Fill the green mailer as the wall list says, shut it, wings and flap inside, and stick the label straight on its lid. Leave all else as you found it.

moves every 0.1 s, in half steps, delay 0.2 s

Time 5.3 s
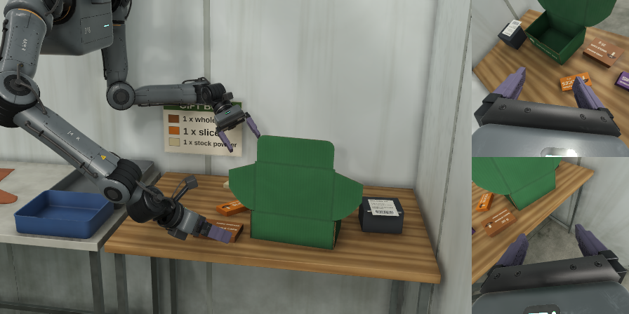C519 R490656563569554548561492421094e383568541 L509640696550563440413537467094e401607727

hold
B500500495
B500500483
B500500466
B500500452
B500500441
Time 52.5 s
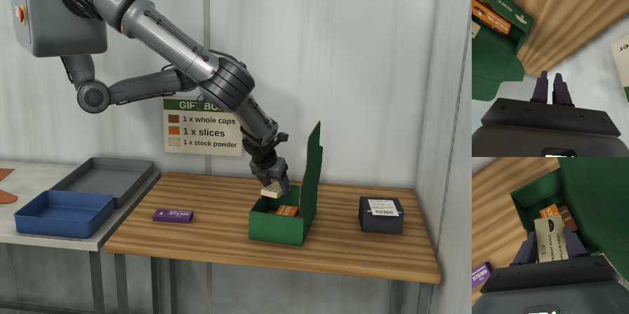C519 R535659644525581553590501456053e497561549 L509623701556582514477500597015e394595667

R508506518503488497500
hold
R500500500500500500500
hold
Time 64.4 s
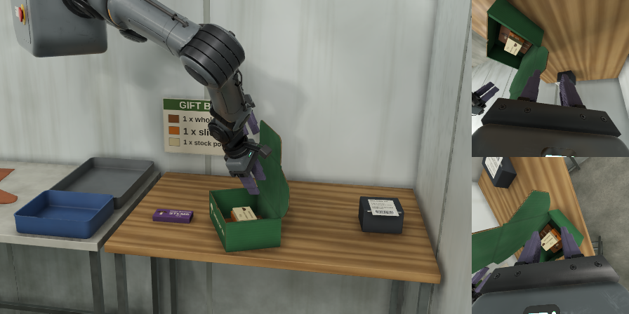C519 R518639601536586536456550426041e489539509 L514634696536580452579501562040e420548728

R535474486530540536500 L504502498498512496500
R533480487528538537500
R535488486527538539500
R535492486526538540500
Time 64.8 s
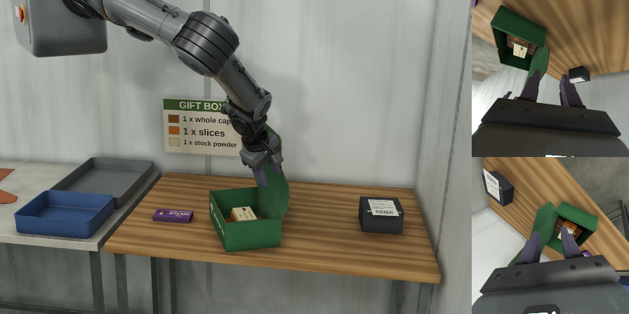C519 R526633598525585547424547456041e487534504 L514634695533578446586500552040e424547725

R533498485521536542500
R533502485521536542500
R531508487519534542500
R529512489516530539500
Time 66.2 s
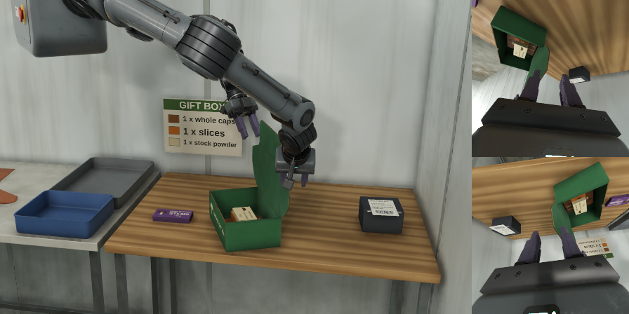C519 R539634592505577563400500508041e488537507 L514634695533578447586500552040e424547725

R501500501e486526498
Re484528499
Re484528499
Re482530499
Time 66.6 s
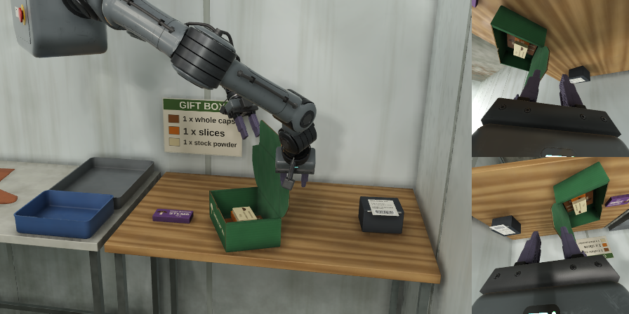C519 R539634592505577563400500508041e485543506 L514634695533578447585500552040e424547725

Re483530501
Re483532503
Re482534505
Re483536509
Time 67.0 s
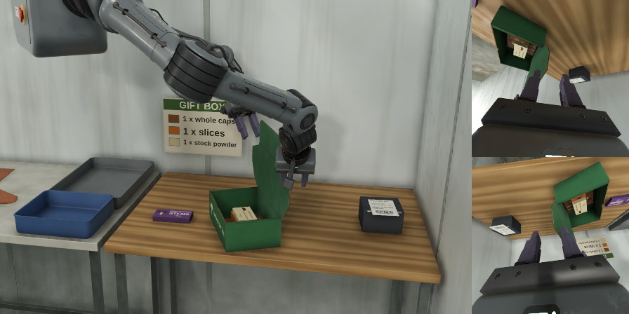C519 R539634592505577563400500508041e481550506 L514635695533578447586500552040e424547725

Re479540511
Re479542514
Re479542516
Re480540519
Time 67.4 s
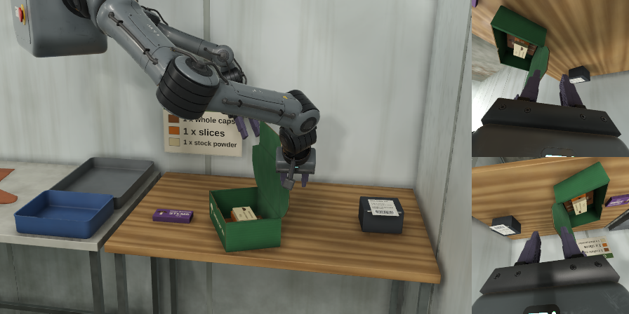C519 R539634592505577563400500508041e477558509 L515634695533578447586500552040e424547725

hold
hold
hold
hold
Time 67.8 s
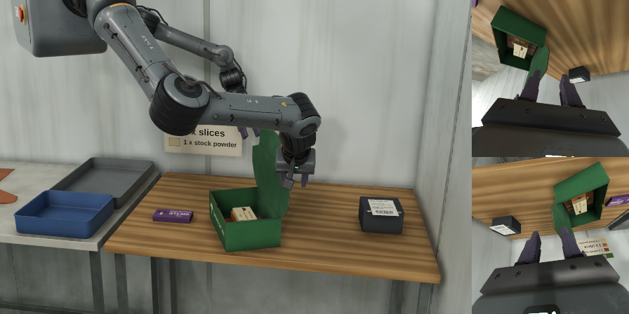C519 R539635592505577563400500508041e474563511 L514634695533578447585500552040e424547725

hold
R498514511499500499500 L502516489499500499500
R494530524 L503532476
R491540530 L504540469
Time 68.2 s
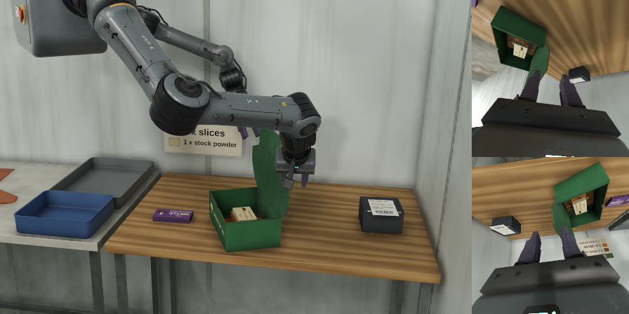C519 R539636593505578563400500508041e474564512 L515636694533578446586499552040e424548724

R494540530 L509538470500500500500
R495534526 L509534473
R494528521500500500460 L505528477500500500460
R498516514 L502516489
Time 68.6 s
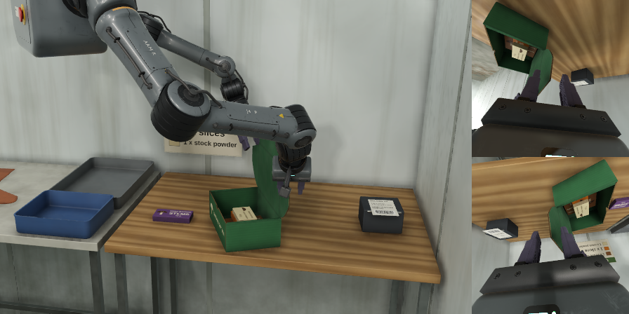C519 R537644600505578563400500508041e474569517 L516644687533577446586500552040e428553717

R499506507 L501506496
hold
hold
hold
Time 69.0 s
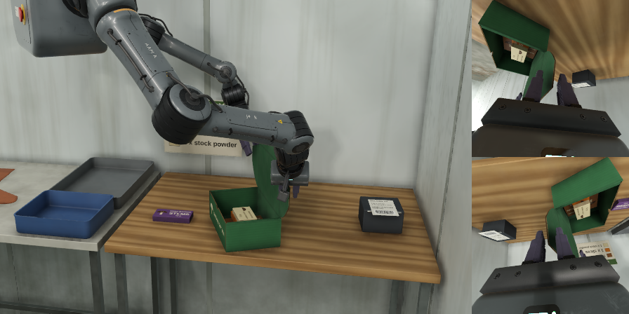C519 R537646602505578563400500508011e474570519 L517646686533577446586500552016e429554715

R503502497499502499500
L500500506
hold
hold
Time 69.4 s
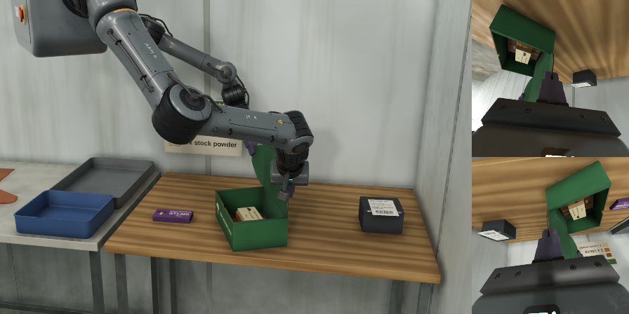C519 R537646602505577563400500508002e474570519 L517646685533577446586500551002e429554715

R493502499497514500500 L496500499499488501500
R485502502497526500500e458518480 L490502493499474501500
R476502505499532499500 L484502488500466500500
R476502508499534499500 L481502485500464500500
R479502511500536500500 L484502485500464500500
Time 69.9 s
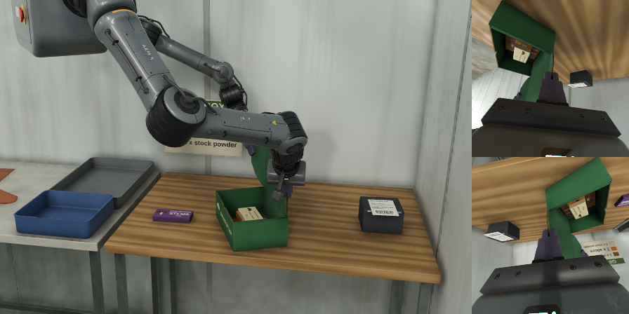C519 R535646602513578562402500521002e467573515 L515646684539577450579500561002e420558721

R481502512500536500500 L485500484499464499500
R481502512500536500500 L487500482499464499500e459524509
R481502512499536499500 L488500481499464499500e466522501
R482502513500536497500 L491502481497464497500e469526496
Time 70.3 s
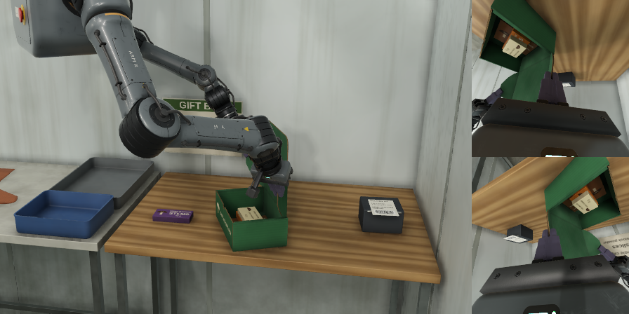C519 R530646604530577556412501547002e455577513 L512646681552577464558499581002e408564726

R482504513500536497500 L491502481498464496500
R482504516503536497500 L492502479498464496500
R484504518503536497500 L492502479498464496500
R484504518503536497500 L493502478498466496500
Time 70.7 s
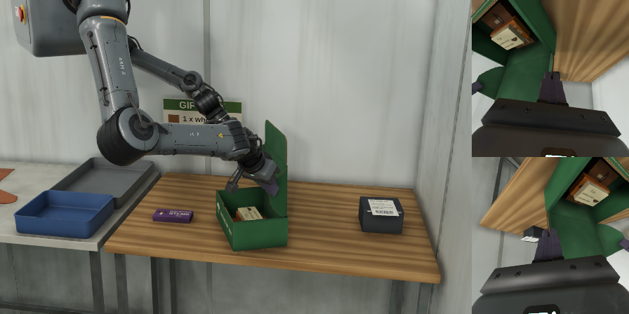C519 R526647606547576545429502570002e444583515 L509647677562576480533498594002e401571724

R485504516501534496500 L493504478497466494500
R487504518503534494500 L493504478497466494500
R485506519505534494500 L493504478498466493500e502522472
R485508519505534491500 L495506479498466490500e509518470
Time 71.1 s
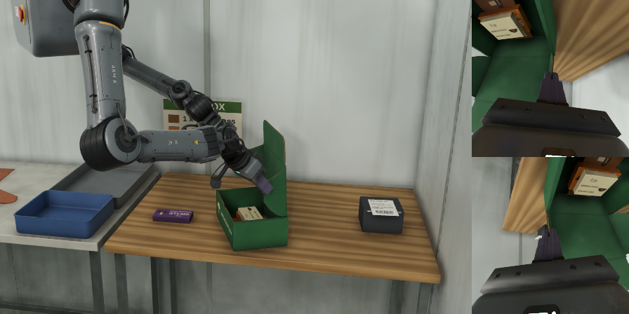C519 R523647609560574532451502587002e436588523 L508647673568573498505498600002e398577718

R484510518507534490500 L493508478498468487500
R482512516508530486500 L492512479498470482500
R481516512509526481500 L489516479499474477500
R479522508509520476500 L485522484502482472500
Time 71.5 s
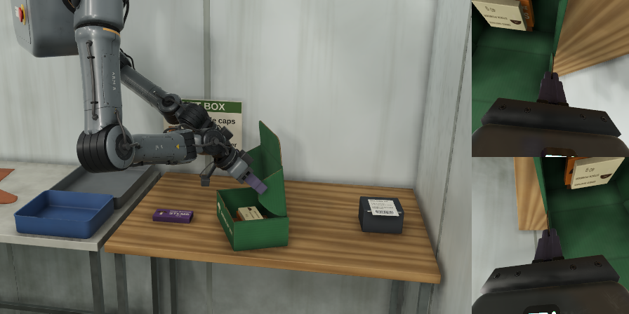C519 R519649613571568517476500597002e431594534 L506649668572567516478500598002e401581710

R479526502509512470500 L481526488503490467500
R477530498509504467500 L478530491507498466500
R479532494507498466500 L479532494509502464500
R483532492504496466500 L481534496510504466500
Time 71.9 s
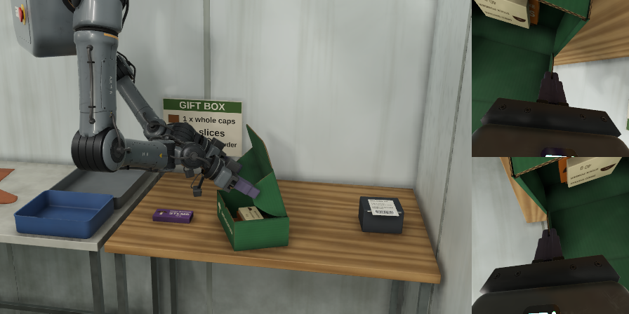C519 R515653614586550512489495599002e425596541 L503654665583549527466505594002e403585699

R486532495504496466500 L484534499511504467500
R490528496503498470500 L486530501510504471500
R491522498502498477500 L489522500509504478500
R496512499500498489500 L494512500507504487500
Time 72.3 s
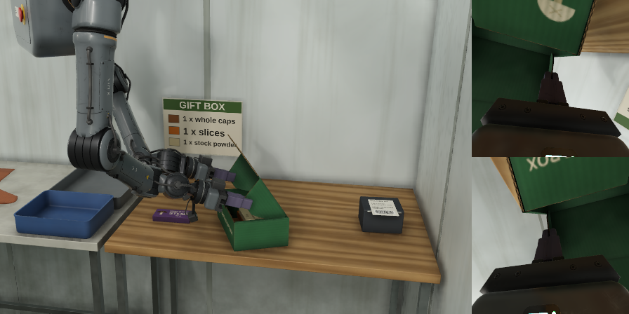C519 R511661612596524517484495599002e423597549 L499661665593524528470506595002e400591682

hold
hold
hold
L497500497501500499524
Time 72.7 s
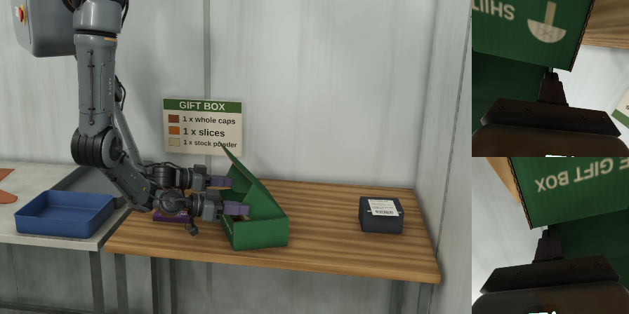C519 R510663612597516518482495598002e423598553 L498663665595516526473505596002e400592675

hold
hold
hold
hold
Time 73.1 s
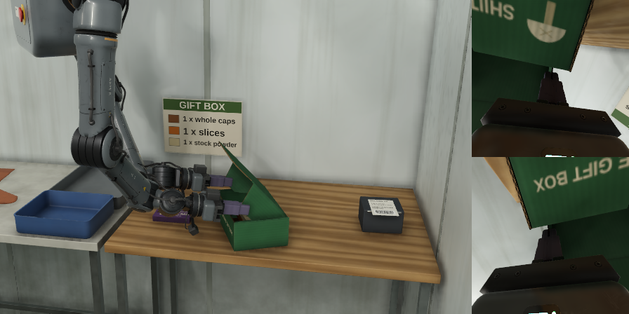C519 R510663612597516518482495598002e423598552 L498663665595516526473504596010e399593675

L496498502500500500500
L481496496499500504500
L464494494498500511500e491496565
L452494505495500520500e490488597
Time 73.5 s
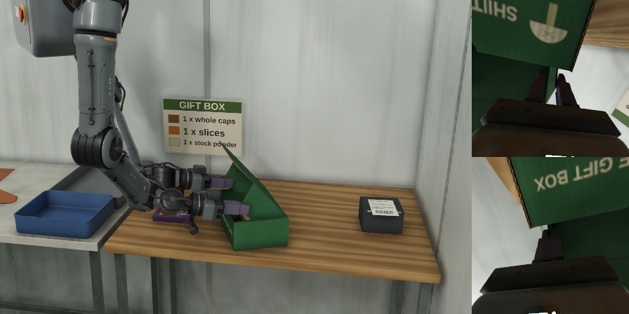C519 R510663612597517518482496598002e423598552 L497662664595516526473505596026e399593678

L447492519493500529474e483480610
L448478515497506533500e482468614
L456456503503514535500e490456614
L465434482510522534500e500448600
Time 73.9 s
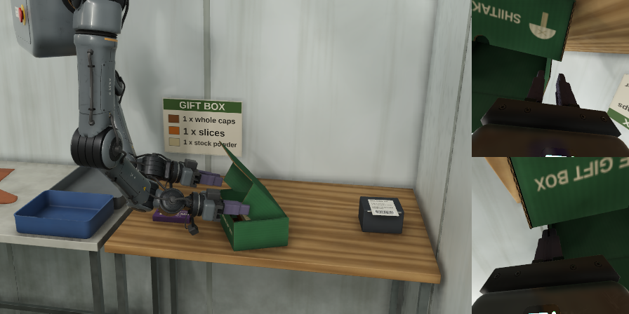C519 R510663612597517518482496598002e423598552 L486661666591534525472503596026e395588701

L474416454514532529500e514448576
L482410431518540525500e525448558
L489410427519546523500e530448550
L496418431518546522500
